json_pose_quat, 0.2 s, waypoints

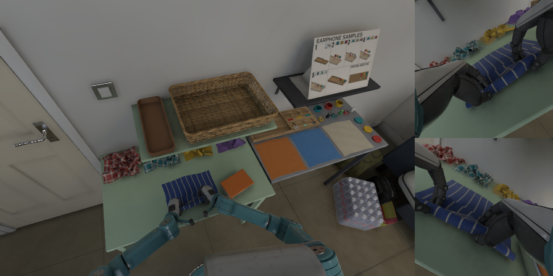R 495 -44 17, 7 26 -96, 100 0 7, 34, tips 15 24 124, 21 73 126, 4 73 125. L 478 81 17, 7 -26 -96, -100 -1 -7, 12, tips 16 -35 123, 21 -61 124, 4 -63 124. Base. Camera 156 110 1095, 53 -23 -81, -32 -95 6
{"right": {"position": [0.495, -0.044, 0.017], "rotation": [0.066, -0.696, -0.706, -0.117], "gripper": 0.034, "thumb": [0.015, 0.024, 0.124], "index": [0.021, 0.073, 0.126], "middle": [0.004, 0.073, 0.125]}, "left": {"position": [0.478, 0.081, 0.017], "rotation": [0.068, 0.699, -0.702, 0.119], "gripper": 0.012, "thumb": [0.016, -0.035, 0.123], "index": [0.021, -0.061, 0.124], "middle": [0.004, -0.063, 0.124]}, "base": [0.000, 0.000, 0.000]}

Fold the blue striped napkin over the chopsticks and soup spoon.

{"right": {"position": [0.495, -0.044, 0.016], "rotation": [0.065, -0.696, -0.706, -0.117], "gripper": 0.037, "thumb": [0.015, 0.020, 0.125], "index": [0.021, 0.073, 0.125], "middle": [0.004, 0.071, 0.125]}, "left": {"position": [0.478, 0.081, 0.016], "rotation": [0.068, 0.699, -0.702, 0.118], "gripper": 0.011, "thumb": [0.016, -0.036, 0.123], "index": [0.021, -0.060, 0.125]}}
